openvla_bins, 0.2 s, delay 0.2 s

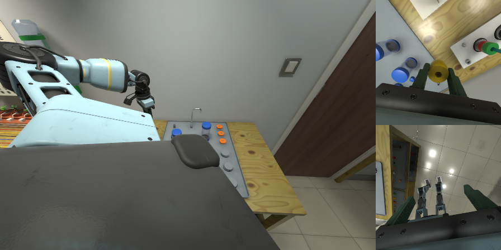R 293 289 58, 0 77 64, 41 58 -71, 110. L -214 -42 686, 0 77 64, -64 -49 60, 39. Base. Head 66 39. Camera 609, 0 -77 -63

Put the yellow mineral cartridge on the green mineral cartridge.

128 128 128 128 128 128 255 93 116 136 128 128 128 77 128 128 128 128 128
